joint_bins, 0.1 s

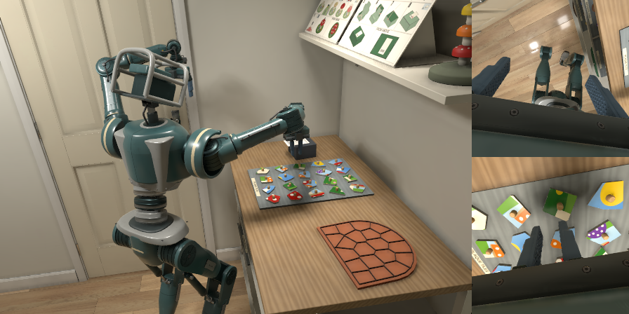R joints 111 45 -124 73 -70 78 -20, 549 -349 99, -1 -1 -100, 66 -75 0, 25. L joints 153 31 -120 90 -39 99 -131, 386 158 388, 0 0 -100, 0 -100 0, 110. Torso joints 357. Base. Camera -866 -915 834, 76 48 -44, 51 -86 -7

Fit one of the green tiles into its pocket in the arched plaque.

125 125 127 124 128 125 141 58 128 128 128 128 128 128 128 255 128 128 128 128
